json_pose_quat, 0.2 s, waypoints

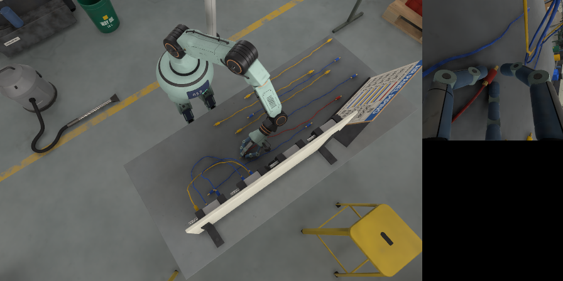R 550 -12 868, 12 -81 -57, -81 -41 41, 24, tips 0 -17 144, 19 11 147, -16 12 146. Base. Camera 844 -285 2083, -35 13 -93, 54 84 -8
{"arm": {"position": [0.550, -0.012, 0.868], "rotation": [0.384, 0.798, -0.385, 0.259], "gripper": 0.024, "thumb": [0.000, -0.017, 0.144], "index": [0.019, 0.011, 0.147], "middle": [-0.016, 0.012, 0.146]}, "base": [0.000, 0.000, 0.000]}

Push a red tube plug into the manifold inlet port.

{"arm": {"position": [0.548, -0.013, 0.858], "rotation": [0.385, 0.799, -0.384, 0.255], "gripper": 0.005, "thumb": [0.000, -0.010, 0.146], "index": [0.009, 0.005, 0.146], "middle": [-0.008, 0.005, 0.147]}}
